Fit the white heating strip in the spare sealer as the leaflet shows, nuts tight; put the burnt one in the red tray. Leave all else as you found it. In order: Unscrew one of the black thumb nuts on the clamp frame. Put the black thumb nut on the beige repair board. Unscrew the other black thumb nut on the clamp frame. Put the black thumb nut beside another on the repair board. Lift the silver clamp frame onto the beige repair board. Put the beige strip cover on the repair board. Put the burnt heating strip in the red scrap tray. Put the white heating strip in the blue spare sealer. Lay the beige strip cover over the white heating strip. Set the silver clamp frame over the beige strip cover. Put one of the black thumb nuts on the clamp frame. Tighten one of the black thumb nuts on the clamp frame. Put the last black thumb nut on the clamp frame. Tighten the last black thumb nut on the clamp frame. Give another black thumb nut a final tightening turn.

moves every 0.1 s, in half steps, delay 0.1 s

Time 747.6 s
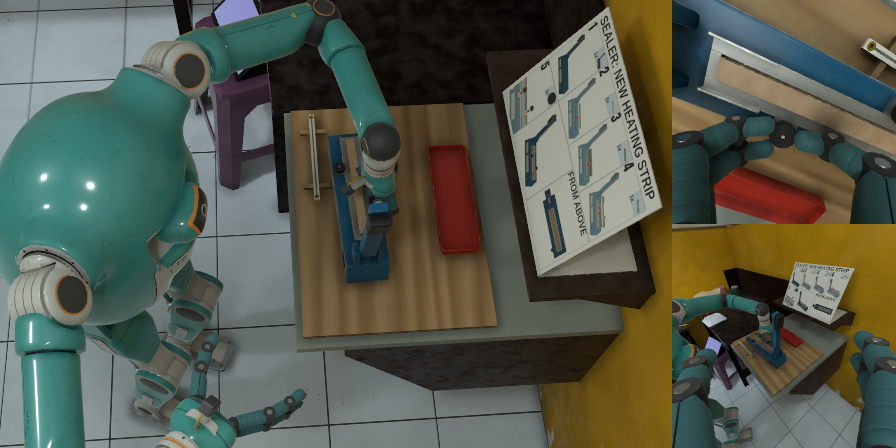C563 R479817354554529579582503443126t500425646i512574647m488574647e407862315 L532931483500600500452500588016t500517629i512484631m488484631e502870552

L500502500500476500500
L500502500500472500500
L498502500500466500500
L498502500500454500500
L500500500500434500500
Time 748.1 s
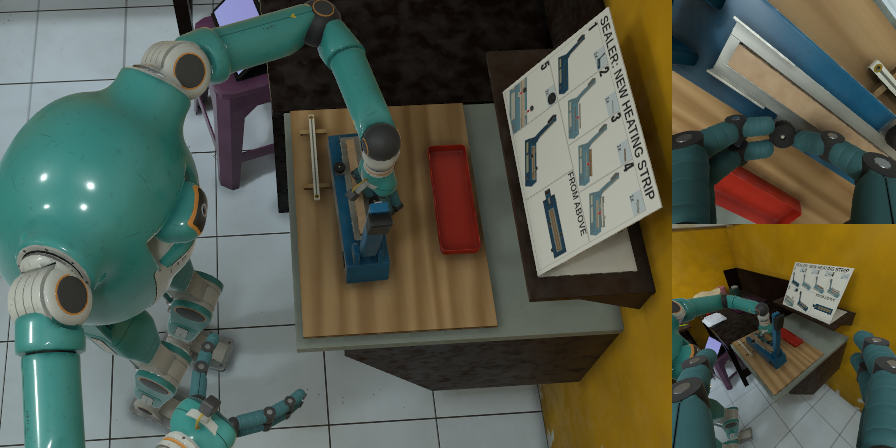C563 R479817354554529579582503443126t500425646i512574647m488574647e407862315 L532931483500600500431500573016t500517629i512484631m488484631e501871552

L500500500500418500500
L500500500500410500500
L500500500500414500500
L500500500500446500500
hold
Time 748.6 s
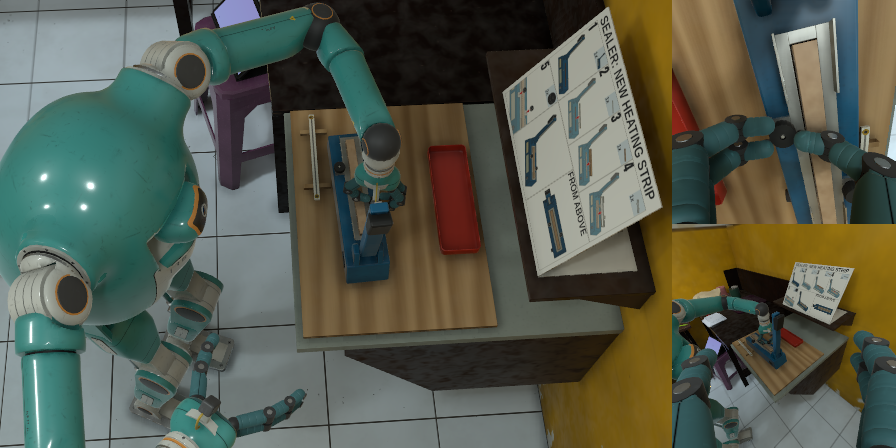C563 R479817354554529579582503443126t500425646i512574647m488574647e407862315 L532931483500600500400500509016t500517629i512484631m488484631e501873551

hold
hold
L500500498500454500500t500486492i500515492m500515492e497514497
L500500498500408500500t500488493i500513493m500513493
L500500498500392500500t500489494i500512494m500512494
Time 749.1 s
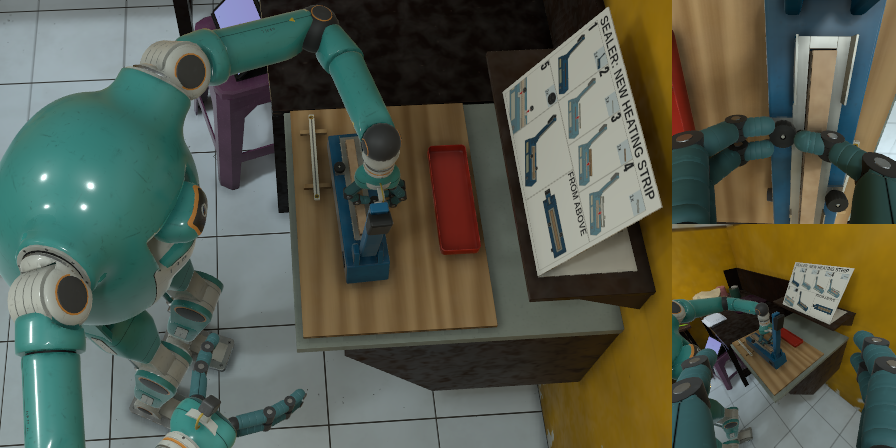C563 R479817355554529579582503443126t500425646i512574647m488574647e407862315 L532931483500600500402500482016t500517629i512484631m488484631e501875551

L500500498500392500500t500490495i500511494m500511494
L501500498500392500500t500491496i500510495m500510495
L501500498500390500500e494526491
L501500498500390500500t500492496i500509495m500509495
L503500497500392500500
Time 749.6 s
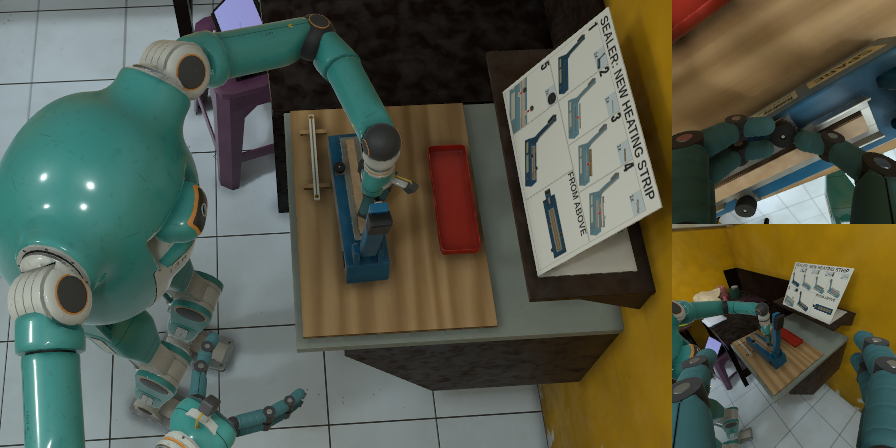C563 R479817355554529579582503443126t500425646i512574647m488574647e407862315 L532931483500600500464500407016t500517629i512484631m488484631e499880550

L503500497500392500500e501500498
L504500499500392500500
L504500499502392500500e502498500
L504500499502392500500e504496499
L504500499500390498500t500493497
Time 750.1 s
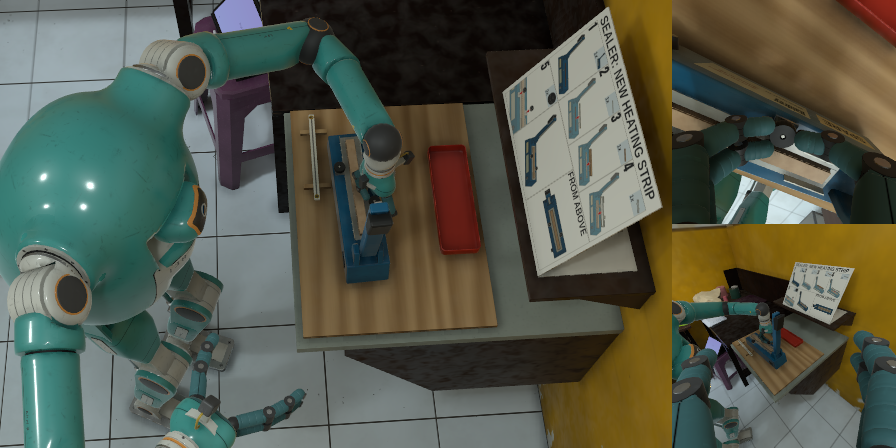C563 R479817355554529579582503443126t500425646i512574647m488574647e407862315 L532931483500600500560500420016t500517629i512484631m488484631e499882549

L504500501500390498500e500496502
L504500501500392500500
L504502501500392500500
L504502501500390500500e500496502
L502502501500392500500
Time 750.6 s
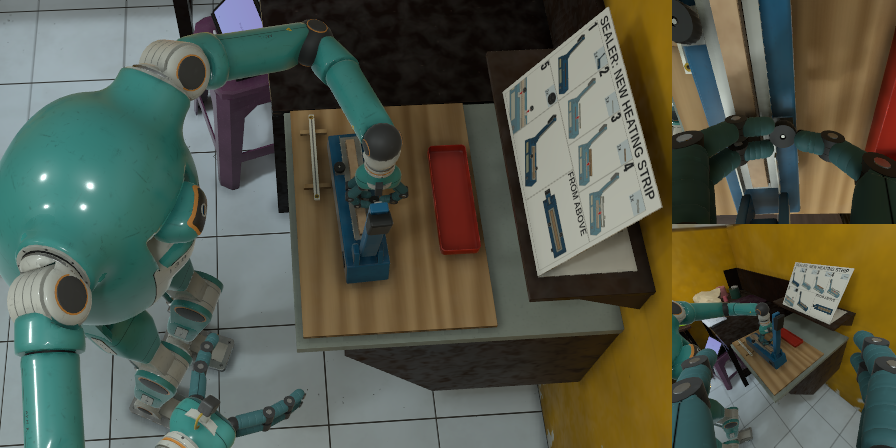C563 R479817354554529579582503443126t500425646i512574647m488574647e407862315 L532931483500600500600500510016t500517629i512484631m488484631e498883549

L502502501500392500500e498500500
L502502501500392500500e501494504
L503502503500390500500
L502502501500390500500
L500502502500390500500
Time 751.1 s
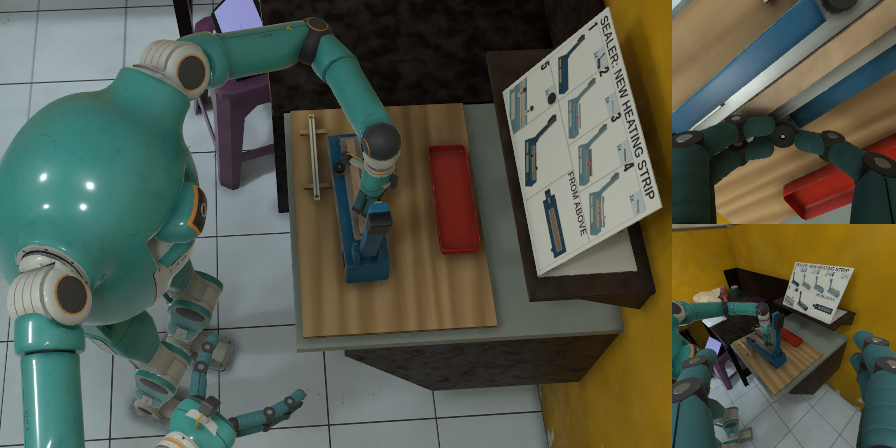C563 R479817354554529579582503443126t500425646i512574647m488574647e407862315 L532931483500600500543500590016t500517629i512484631m488484631e498882549

L500502502500400500500
L500502502500438500500
hold
L502502501500496500500
hold
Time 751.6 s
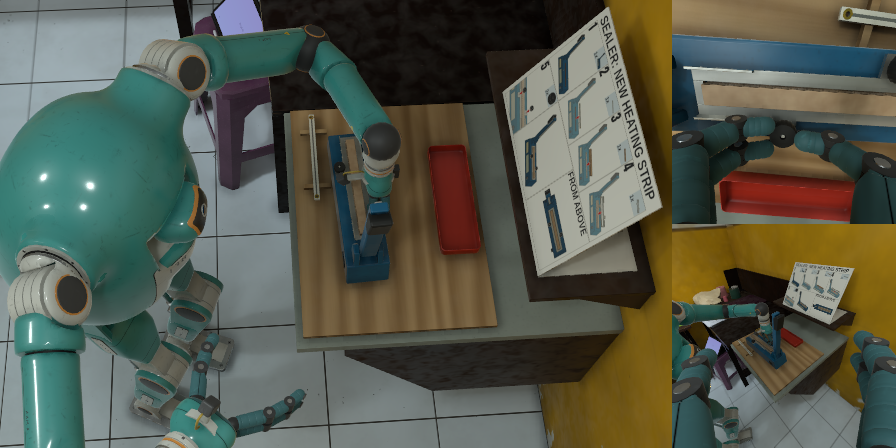C563 R479817354554529579582503443126t500425646i512574647m488574647e407862315 L532931483500600500486500599016t500518629i512484631m488484631e497887548

hold
L500500502500498500500t500495498i500507496m500507497
L500500502500496500500t500498499i500502499m500502499
L502498501500500500500t500501500i500499500m500499500
L502496501500512500500t500502500i500498500m500498500
